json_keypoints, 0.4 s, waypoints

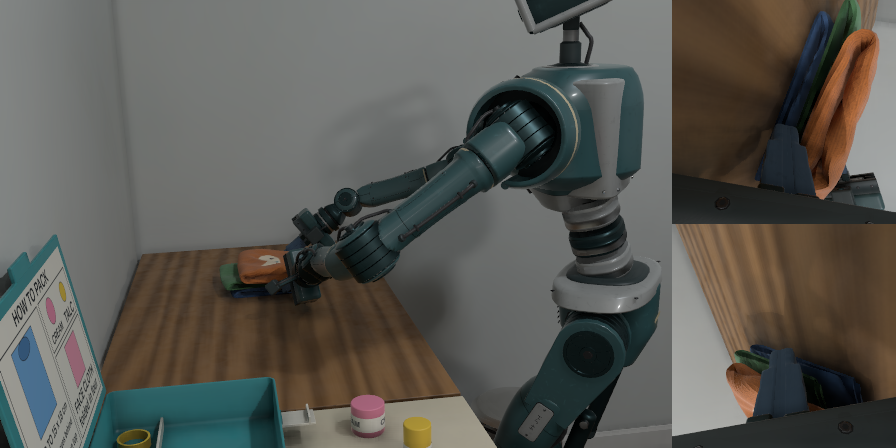R 721 -46 38, 62 50 -61, -48 -37 -80, 0. L 602 115 25, 73 -47 -50, 42 -28 87, 0. Base. Camera -339 1463 579, 50 -83 -24, -86 -51 -3
{"right": {"points": [646.4, -105.6, 111.0, 725.7, -42.2, 46.3, 716.1, -49.5, 30.4]}, "left": {"points": [514.5, 171.2, 85.6, 605.7, 111.7, 34.1, 597.4, 117.3, 16.8]}, "base": [0.0, 0.0, 0.000]}

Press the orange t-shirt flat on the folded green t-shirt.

{"right": {"points": [641.8, -103.9, 111.1, 721.1, -40.5, 46.4, 711.5, -47.8, 30.5]}, "left": {"points": [514.0, 167.3, 86.2, 605.4, 107.1, 35.8, 596.6, 113.1, 17.3]}}
